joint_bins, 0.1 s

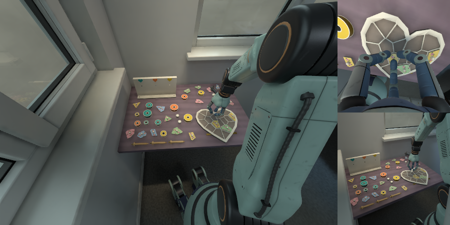R joints 33 15 112 9 43 82, 353 -233 80, 0 0 -100, -51 -86 0, 16, tips 0 -17 147, 14 8 146, -14 8 146. Torso joints 150. Base. Camera 52 184 632, 57 -21 -79, -35 -94 0

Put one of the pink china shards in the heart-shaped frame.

123 136 113 125 135 123 31 128 128 128 129 128 129 128 128 128 128 128 128 128
